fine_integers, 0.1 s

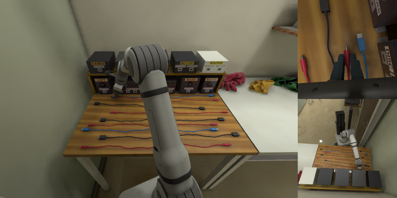R 679 90 832, 18 32 -93, 88 -47 0, 11. Base. Head -21 41. Camera 3 120 1359, 70 -27 -66, -36 -93 0
67895,9001,83221,-24953,-14997,-4788,1075,0,0,0,-3705,7147

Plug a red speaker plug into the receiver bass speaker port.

67544,8031,86393,-26157,-13240,-5019,0,-21,0,0,-3700,7149
